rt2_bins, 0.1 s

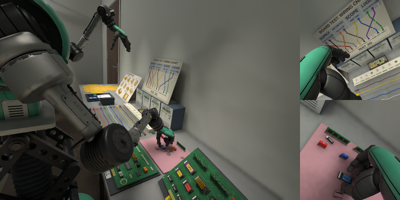R 533 -154 20, -1 -1 -100, 98 -21 0, 14, tips 15 26 124, 15 67 125, 6 43 74, -10 40 66, -21 39 59. L 450 264 498, 0 0 -100, -100 0 0, 96, tips 15 12 123, 21 -106 124, 4 -106 125, -13 -107 122, -28 -104 102. Base. Camera 79 -610 478, 56 77 -31, 82 -57 9

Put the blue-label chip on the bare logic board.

0 128 128 126 129 128 128 218 128 128 128 128 128 128 128 128 128 128 128 128 128 128 128 128 128 128 128 128 128 0 128 128 128 128 128 128 128 128 128 128 128 128 128 128 128 128 128 128
